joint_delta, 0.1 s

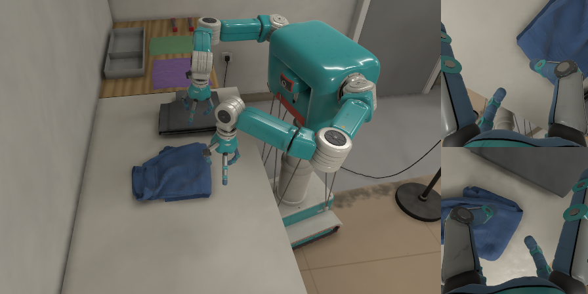R joints 98 26 -71 76 -90 97 107, 511 -39 176, 9 -8 -99, -78 61 -13, 55, tips 0 -38 122, 93 0 111, 0 30 121, -94 0 111. L joints 82 57 -62 93 -91 92 36, 530 235 162, 11 -4 -99, 95 -28 12, 49, tips 0 36 122, 96 0 109, 0 -27 121, -94 0 110. Torso joints 364. Base. Camera 823 923 946, -28 -67 -69, -92 39 0

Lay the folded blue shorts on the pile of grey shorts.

R501449485446480481487513t500498500i503500497m500510502r497500497 L500463489461471478511507t500499501i500500499m500493502r498500499 B500500500
